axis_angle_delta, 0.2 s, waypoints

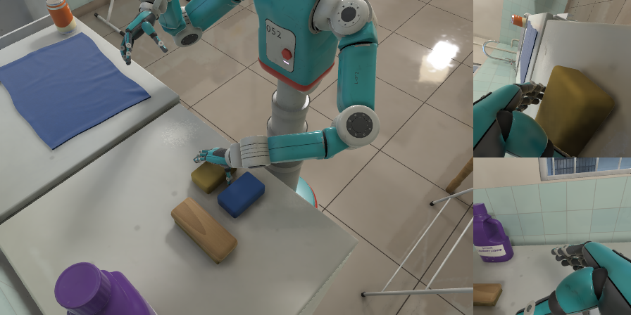R 377 -116 262, 31 79 -53, 94 -34 4, 63, tips 10 -8 81, 14 69 82, 3 70 83, -8 70 80, -19 69 68. L 379 67 21, 31 -11 -94, -1 99 -12, 63, tips 11 15 78, 14 -78 77, 2 -77 79, -8 -77 76, -18 -75 63. Camera 671 448 729, -41 -43 -81, -70 71 -2

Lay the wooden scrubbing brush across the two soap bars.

right position: 0.0 0.0 0.0
left position: 0.0 0.0 0.0; thumb: -0.1 0.0 0.0; index: 0.0 0.1 0.1; middle: 0.0 0.0 -0.1; ring: 0.0 0.0 0.0; little: 0.0 -0.1 -0.1
